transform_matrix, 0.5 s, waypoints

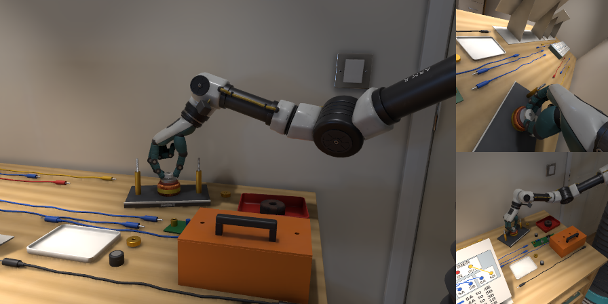R 569 -552 888, -1 0 -100, 100 4 -1, 19, tips 15 30 124, 24 63 125, 6 64 125, -10 40 65, -21 40 59. Base. Camera 454 262 1138, -4 -97 -23, -100 3 3
matrix: -0.039 0.999 -0.006 0.569 0.999 0.039 0.005 -0.552 0.005 -0.006 -1.000 0.888; gripper: 0.019; thumb: 0.015 0.030 0.124; index: 0.024 0.063 0.125; middle: 0.006 0.064 0.125; ring: -0.010 0.040 0.065; little: -0.021 0.040 0.059
base: 0.000 0.000 0.000

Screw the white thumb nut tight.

matrix: 0.825 0.565 -0.003 0.570 0.565 -0.825 0.004 -0.552 0.000 -0.005 -1.000 0.887; gripper: 0.003; thumb: 0.016 0.046 0.120; index: 0.023 0.055 0.123; middle: 0.006 0.056 0.123; ring: -0.010 0.040 0.059; little: -0.021 0.040 0.054
